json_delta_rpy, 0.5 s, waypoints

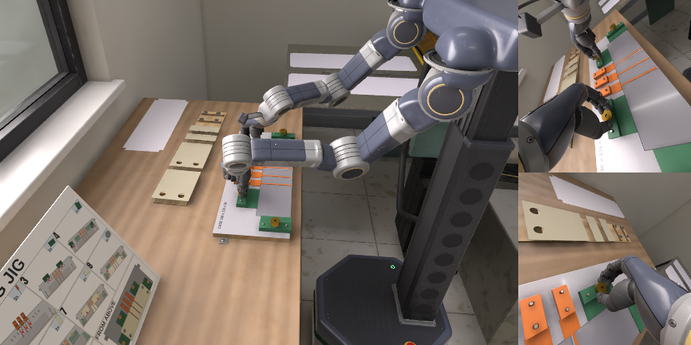R 519 -113 866, 0 1 -100, 64 -77 0, 16, tips 14 31 124, 25 62 126, 7 61 124, -10 43 56, -22 42 51. L 520 115 866, 0 0 -100, -17 99 0, 16, tips 14 -31 124, 24 -62 126, 6 -62 125, -10 -43 56, -22 -42 51. Base. Camera 397 978 1578, 7 -80 -60, -100 -9 1

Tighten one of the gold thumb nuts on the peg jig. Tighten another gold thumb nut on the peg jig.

{"right": {"position": {"x": 1.3, "y": 2.8, "z": 1.3}, "rotation": {"roll": 0.0, "pitch": 0.1, "yaw": 3.5}, "grip": 0.17, "thumb": {"thumb_x": -0.1, "thumb_y": -2.0, "thumb_z": 0.0}, "index": {"index_x": -0.1, "index_y": 1.9, "index_z": 0.4}, "middle": {"middle_x": -0.3, "middle_y": 2.0, "middle_z": 0.1}, "ring": {"ring_x": -0.1, "ring_y": 0.2, "ring_z": -0.3}, "little": {"little_x": 0.4, "little_y": 0.0, "little_z": 0.0}}, "left": {"position": {"x": -0.2, "y": 0.4, "z": 1.5}, "rotation": {"roll": 0.0, "pitch": 0.1, "yaw": 3.4}, "grip": 0.17, "thumb": {"thumb_x": 0.0, "thumb_y": 2.0, "thumb_z": 0.0}, "index": {"index_x": 0.0, "index_y": -1.3, "index_z": 0.0}, "middle": {"middle_x": 0.0, "middle_y": -1.3, "middle_z": 0.1}, "ring": {"ring_x": -0.2, "ring_y": 0.5, "ring_z": -0.4}, "little": {"little_x": 0.4, "little_y": 0.0, "little_z": 0.0}}, "base": {"forward": 0.0, "left": 0.1, "turn_left": 0.0}}
